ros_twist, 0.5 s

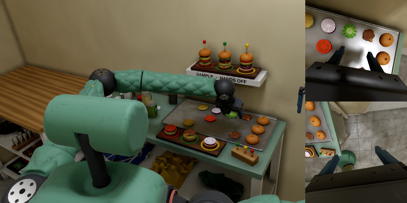R 548 -596 237, 0 0 -100, -26 -97 0, 110. L 787 -318 67, 44 -18 -88, -38 -92 0, 68. Camera -365 -278 817, 83 24 -49, 21 -97 -12

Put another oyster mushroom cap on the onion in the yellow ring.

right_twist: {linear: {x: 0.000, y: 0.000, z: 0.000}, angular: {x: 0.00, y: 0.00, z: 0.00}}
right_gripper: {position: 0.110}
left_twist: {linear: {x: 0.072, y: -0.107, z: -0.024}, angular: {x: -0.03, y: -0.10, z: 0.00}}
left_gripper: {position: 0.068}
